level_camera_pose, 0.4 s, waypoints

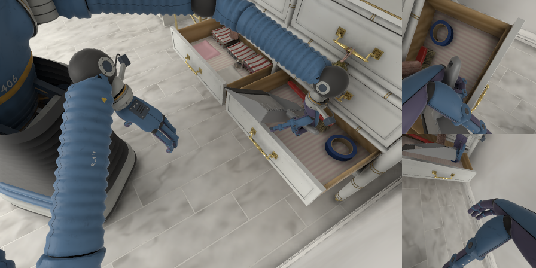R -161 523 372, -16 98 13, 92 20 -34, 116, tips 15 -27 139, 23 111 142, 6 111 142, -11 112 137. L 262 668 454, -70 71 -13, -68 -71 -18, 45, tips 11 29 137, 20 -33 67, 5 -30 68, -3 -15 70. Camera 1108, -3 82 57, 100 3 0
R460631343484598513592520466116t500500500i500500500m500500500r500500500 L565667364430571487432429482045t500500500i500500500m500500500r500500500

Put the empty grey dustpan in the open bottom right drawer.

R460631343483598514592520466116 L567667363431571487432430479046t500499501i500500499m501499500r501502497
